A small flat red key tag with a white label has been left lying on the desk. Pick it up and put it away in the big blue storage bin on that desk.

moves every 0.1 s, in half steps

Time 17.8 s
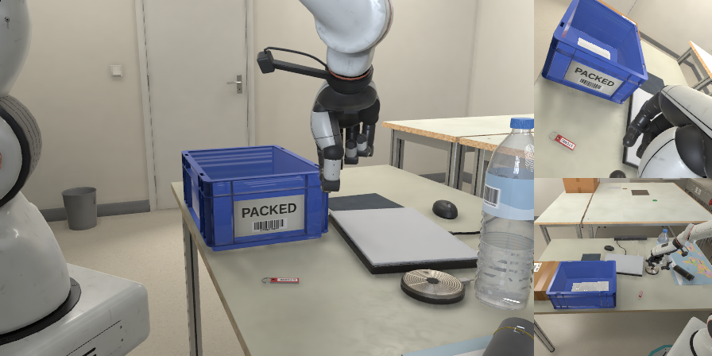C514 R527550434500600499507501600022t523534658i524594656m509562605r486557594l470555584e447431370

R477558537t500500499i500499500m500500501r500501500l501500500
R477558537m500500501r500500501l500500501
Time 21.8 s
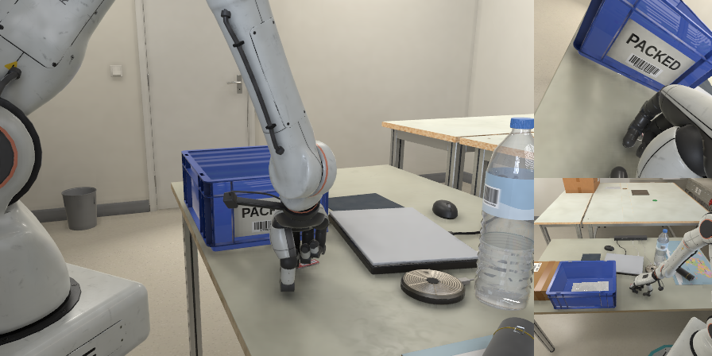C514 R511601453499600500501500600017t524540655i524594657m509562606r486557594l470556585e473447392

R502446501501480498500
R505436506498474499500i500499500
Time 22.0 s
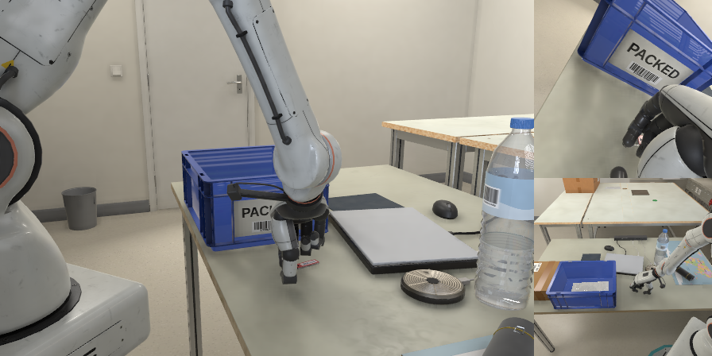C514 R511595453500600501494499600017t524540655i524594658m509562606r486557594l470556585e471445390

R513442518498470501500i500499499
R524458534499466502500
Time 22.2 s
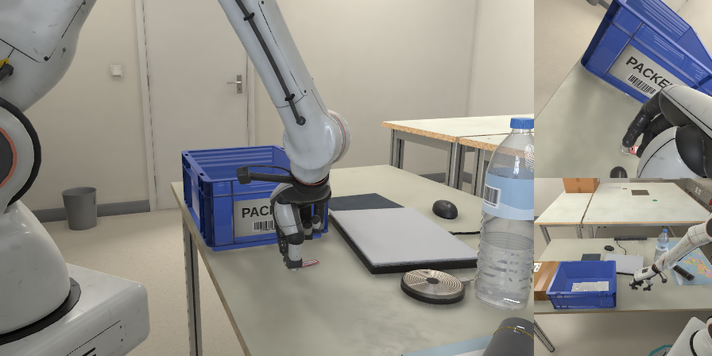C514 R513589455501600500483500599017t524540655i524594657m509562606r486557594l470556585e469443389

R531478544499466502500
R537492550499468502500
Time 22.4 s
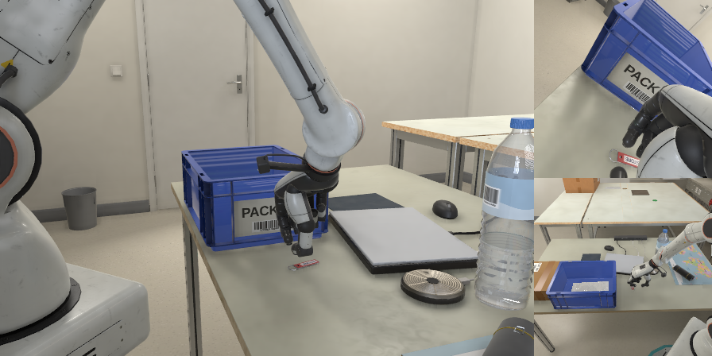C514 R516586460501600500470500595017t524540655i524593657m509562606r486557594l470556585e472446392

R539498553499470502500
R537498550500472500500
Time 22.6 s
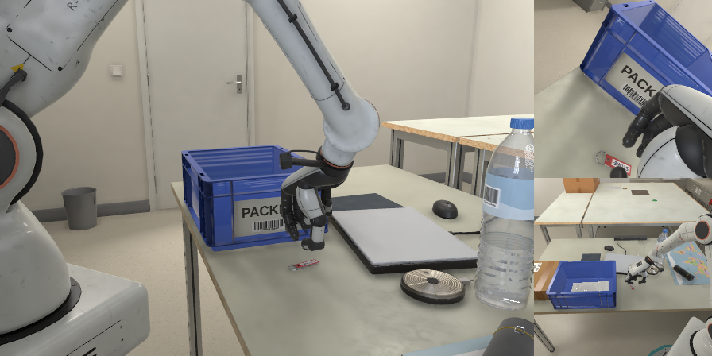C514 R521586466500600500459500591017t524540655i524593657m509562606r486557594l470556585e477451396

R533498545500478500500
R525498534502484501500
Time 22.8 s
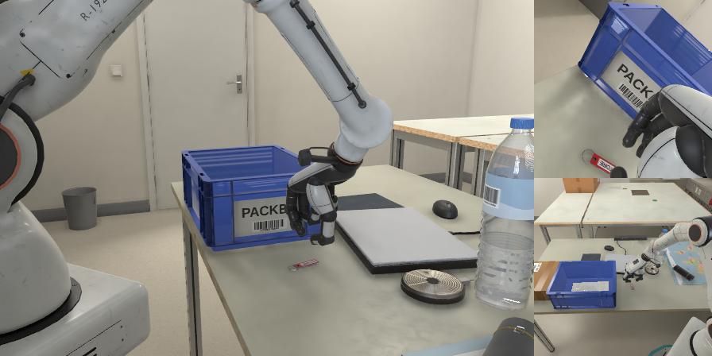C514 R524586471500600499451501587017t524540655i524593657m509562606r486557594l470556585e480456400

R513498518
R503498505502498499500
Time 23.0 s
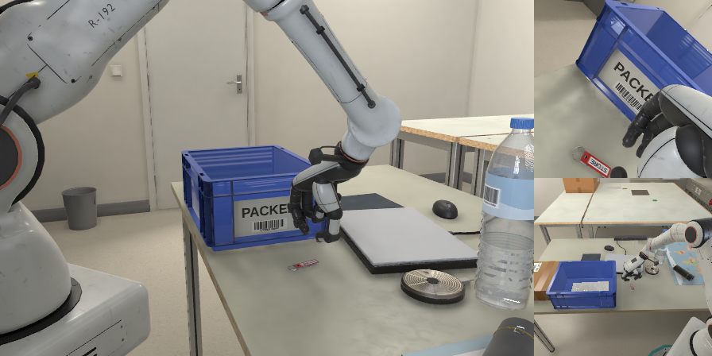C514 R526586473499600500447500585017t524540655i524593657m509562606r486557594l470556585e482458401

hold
R499498498
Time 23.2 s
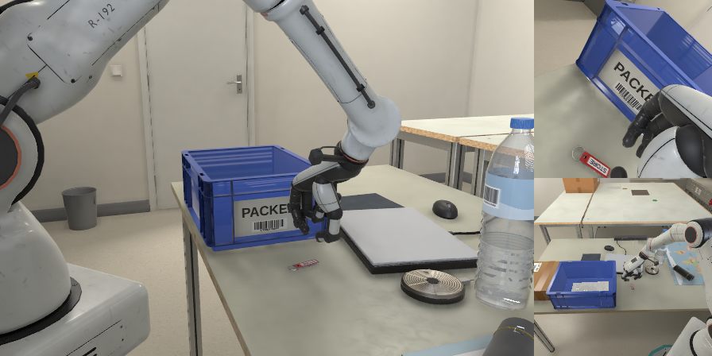C514 R526586473500600500447500585017t524540655i524593657m509562606r486557594l470556585e482458401

R499500498
R493514496500502500500
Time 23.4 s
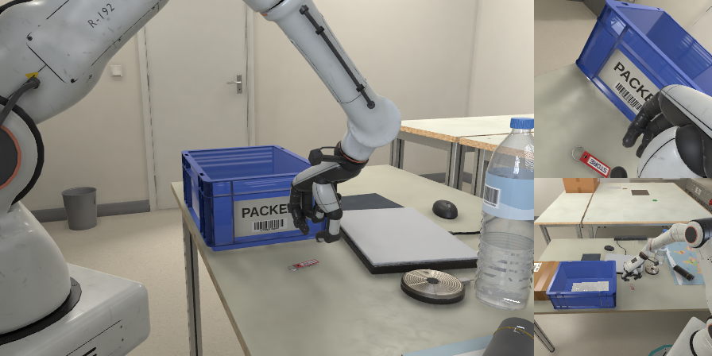C514 R526586473500600500447500585017t524540655i524593657m509562606r486557594l470556585e482458401

R486530492
R484544491500502500500
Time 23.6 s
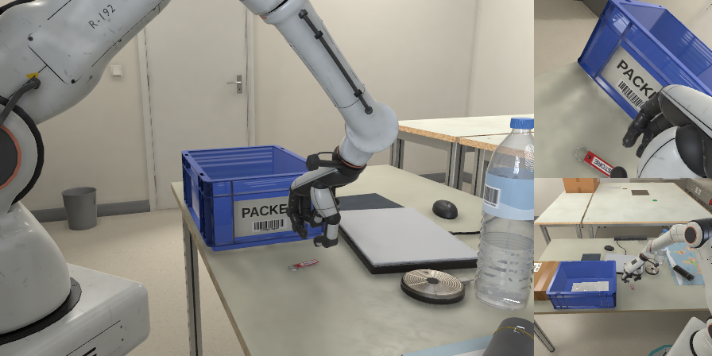C514 R525590472500600500448500585017t524540655i524593657m509562606r486557594l470556585e483459402

R486548492
R491546495
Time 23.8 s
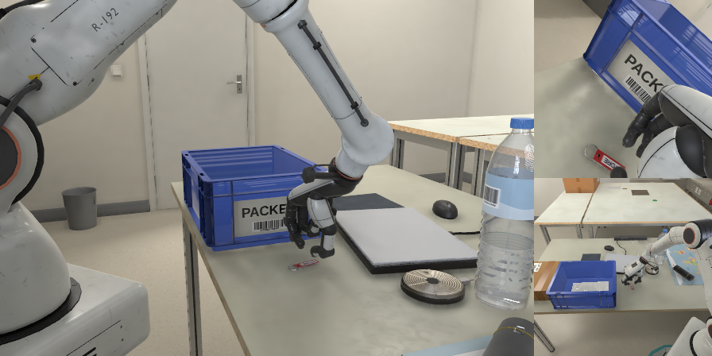C514 R523595472499600500448500586017t524540655i524593657m509562606r486557594l470556585e484460403

R497536497
R499526498
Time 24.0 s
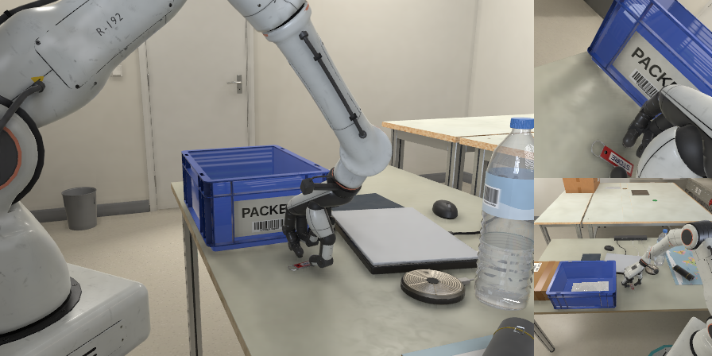C514 R523600472499600500448500586017t524540655i524593657m509562606r486557594l470556585e485463404

R500516500
R500508500
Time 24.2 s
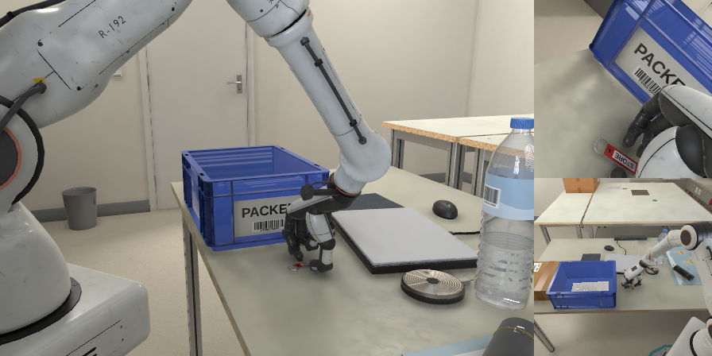C514 R523601472499600500449500586016t525540655i524593656m509562606r486557594l470556585e486464404

hold
hold
R499502498t500504500i501496501
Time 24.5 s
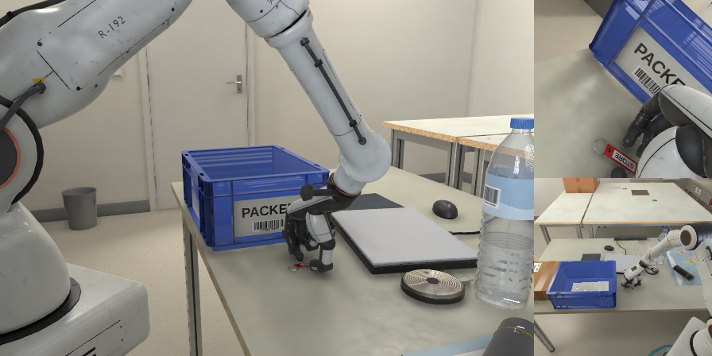C514 R523601472499600500449500586016t525540655i524593656m509562606r486557594l470556585e486464404

R499500498
Rt500504500
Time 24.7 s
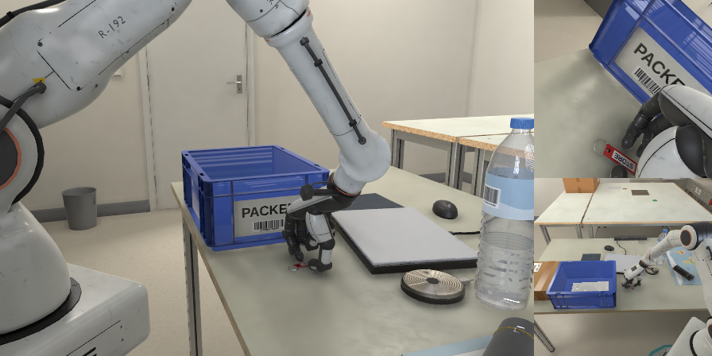C514 R523601472499600500449500586011t525543655i525589656m509562606r486557594l470556585e486464404

Rt500503500i500496501
Ri500496501
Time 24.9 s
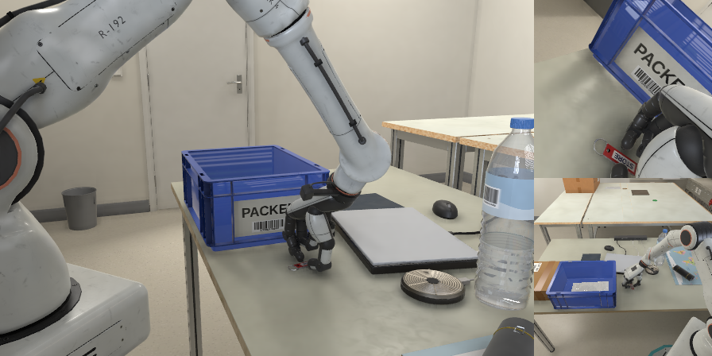C514 R523601472499600500449500586009t525544655i525587656m509562606r486557594l470556585e486464404

Rt500502500i500496501
R499500496t500503500i500495500
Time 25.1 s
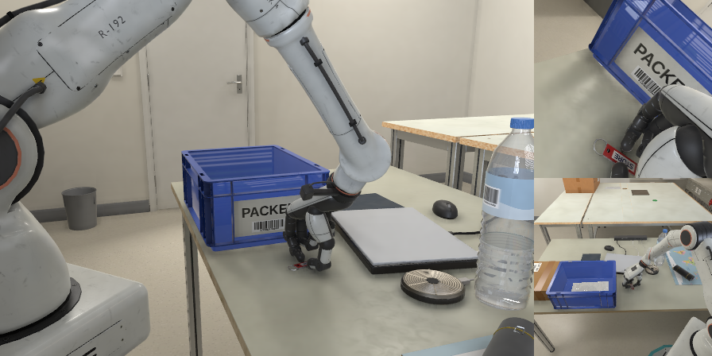C514 R523601472499600500449500586007t525545655i526585656m509562606r486557594l470556585e486463404

Rt500504500i500495500
Ri500495500
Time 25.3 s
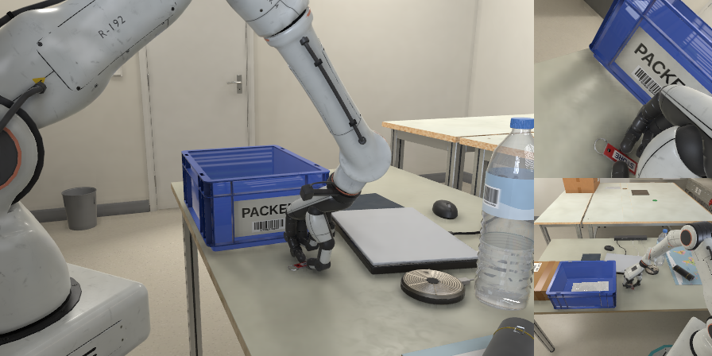C514 R523601472500600500449500586003t525548655i526582656m509562605r486557594l470556585e486463404

Rt500504500i501496501
R500498500t500501499i500499500r500500499
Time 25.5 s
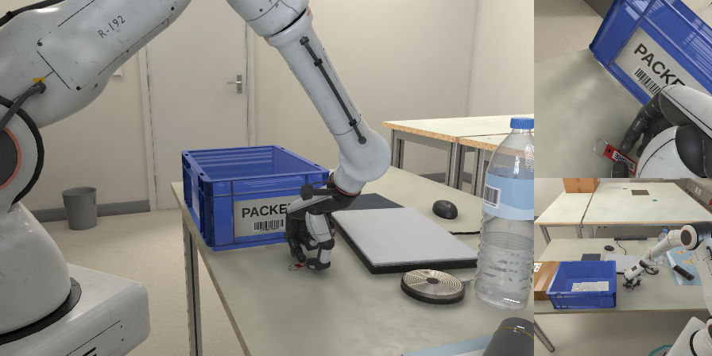C514 R523601472500600500449500586002t525548656i526581657m509562605r486557594l470556585e486463404

Rt500504498i500496498m500500497r500500497l500500498
R499496498t501507496i501493496m500499495r500500496l501500496
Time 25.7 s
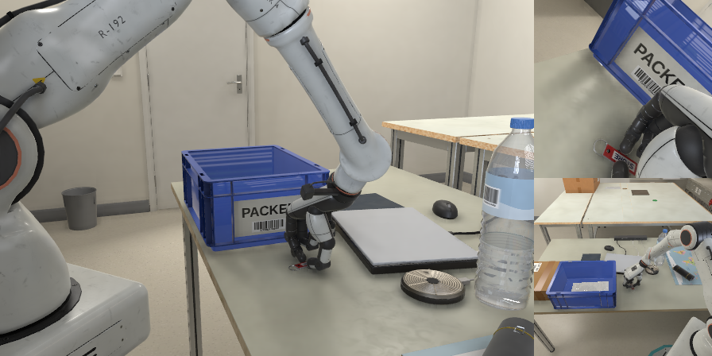C514 R523601472500600500449500586002t524548655i526581657m509562604r486557593l470556583e486463404

R499488498t501509496i502492496r500500496
R498480499t501511496i502491496m500500495r500500496l501501496
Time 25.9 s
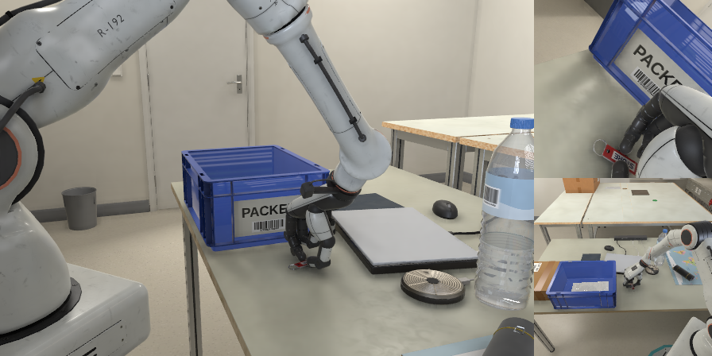C514 R523600471500600500448500586002t525548655i526581657m509561601r486557590l470556581e485463404

R498476499m500500495r500500496l501501496
R498470499r500500496
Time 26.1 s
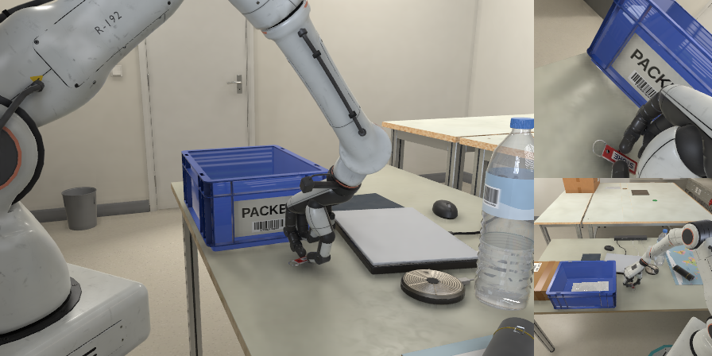C514 R523597472500600500448500586002t524548655i526581657m509561597r486557587l470557578e484461403

R499462498t501510495m500500496r500501496l500501497
R501452498m500500496r500501496l500501497
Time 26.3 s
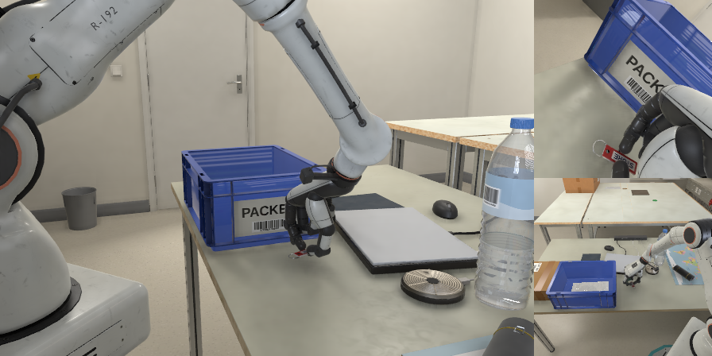C514 R523593471500600500449500586001t524548655i526581657m509561595r486557585l470557576e483459402

R500448500
R498466499m500501496r499501496l500501497
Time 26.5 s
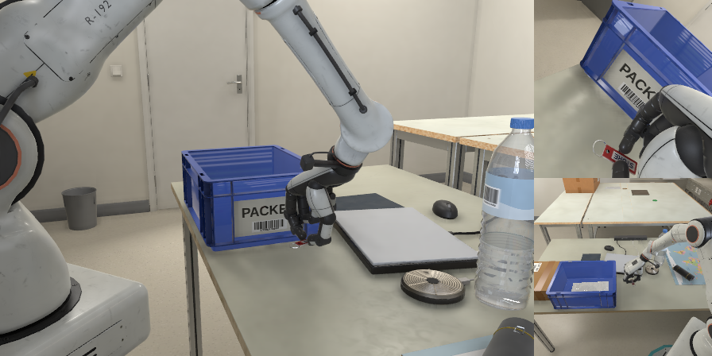C514 R523587472500600500449500586001t524548655i526581657m509561593r486558583l470558575e481457401

R498488499
hold
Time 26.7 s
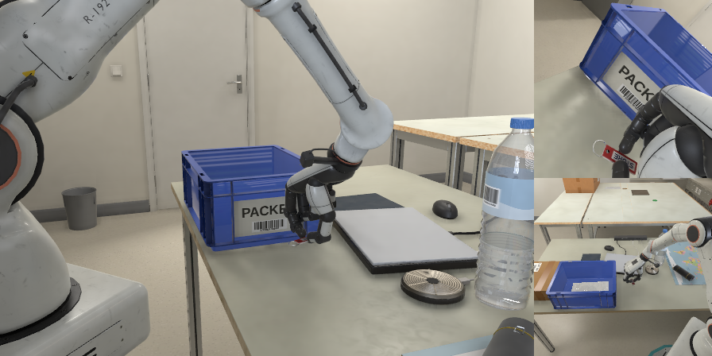C514 R523587472500600500449500586002t524548655i526581657m509562591r486558581l469558573e480456400

Rm500502498r500502499l500501499
R498496499
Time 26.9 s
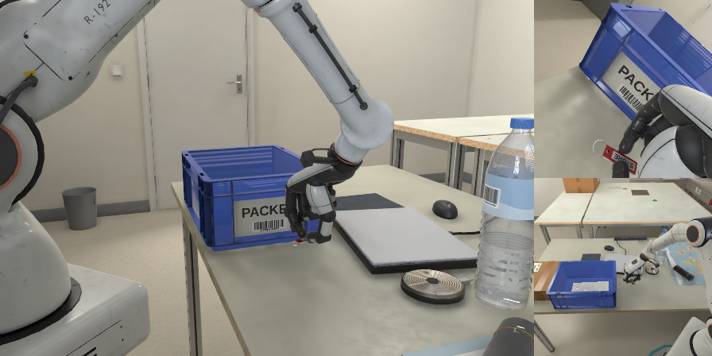C514 R523587472500600500448500586003t524548655i526581657m509563590r486559580l469559573e481456400

R495474503
R493450510r499502499
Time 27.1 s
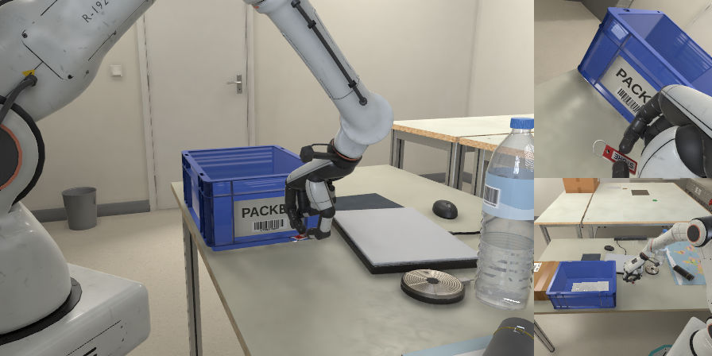C514 R523583472500600500449500586003t524548655i526581657m509564589r486560580l469559573e480455400

R491428516
R488418519
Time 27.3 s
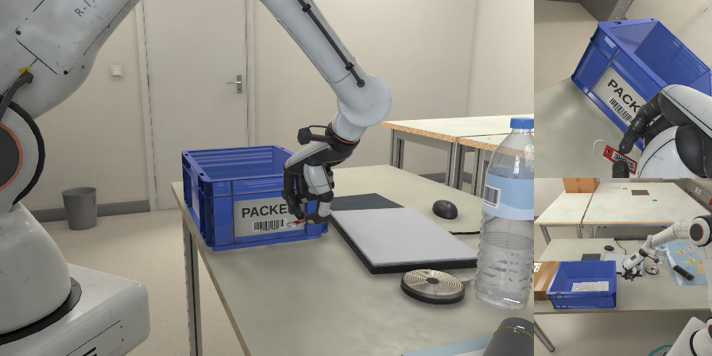C514 R522575475500600500449500586003t524548655i526581657m509564589r485561580l469559572e477452399

R485406525
R482402532
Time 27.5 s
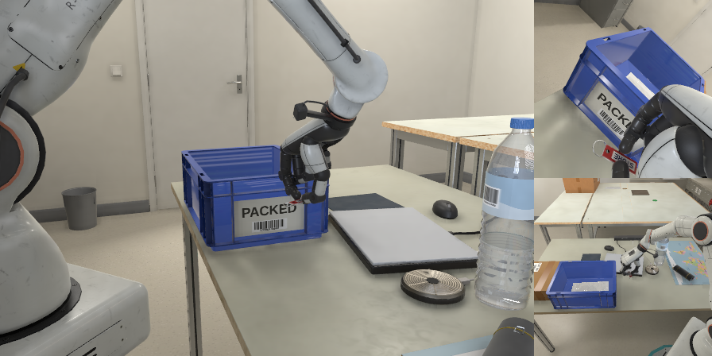C514 R520565477500600500449500586003t524548655i526581657m509564589r485561580l469559572e473449397

R479404544
R472412554
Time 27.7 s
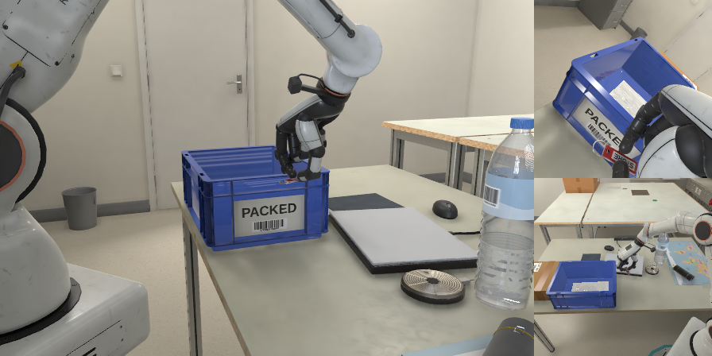C514 R518555483500600500449500586003t524548655i526581657m509564589r485561580l469559572e469446397

R467422565500498500500
R462432574
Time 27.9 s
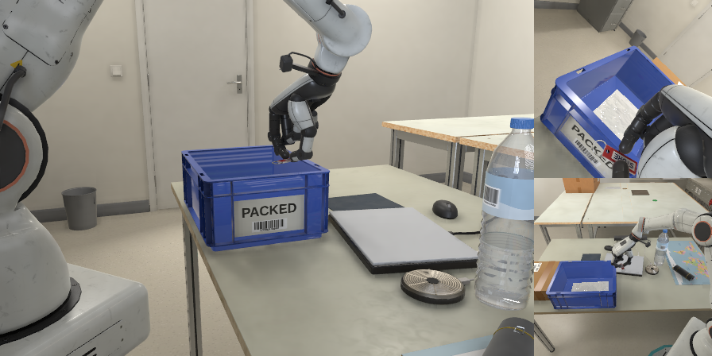C514 R514547490501600500448501585003t524548655i526581657m509564589r485561580l469559572e466445398

R460448582
R456460589
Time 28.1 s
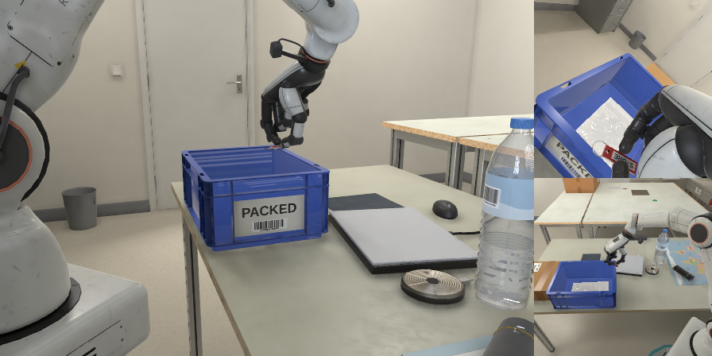C514 R510542500501600499448501585003t524548655i526581657m509564589r485561580l469559572e465446401

R453474591501498502500
R452484594
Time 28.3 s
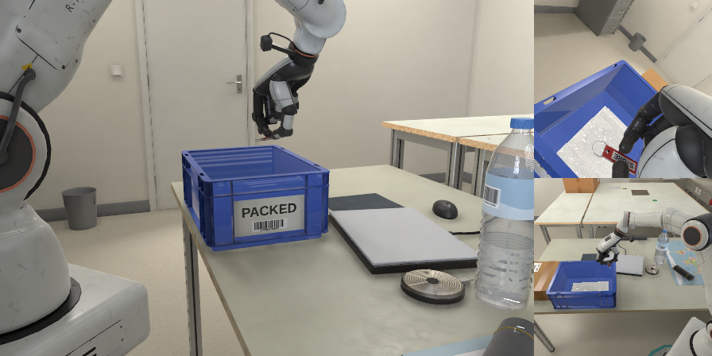C514 R505539510500600499447501585003t524548655i526581657m509564589r485561580l469559572e464449406

R454494595
R454500595502500499500
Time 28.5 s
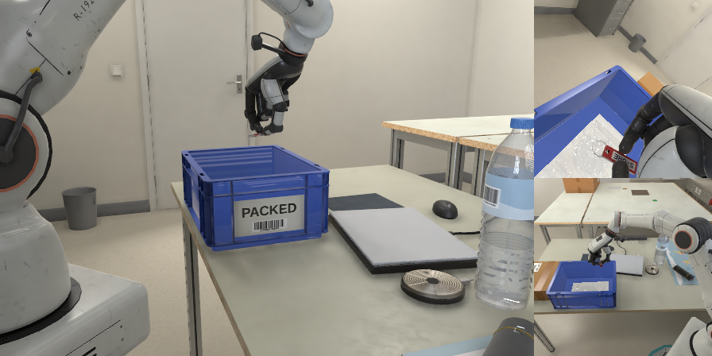C514 R500539521500600498447501585003t524548655i526581657m509564589r485561580l469559572e464453412

R454506595
R454516595
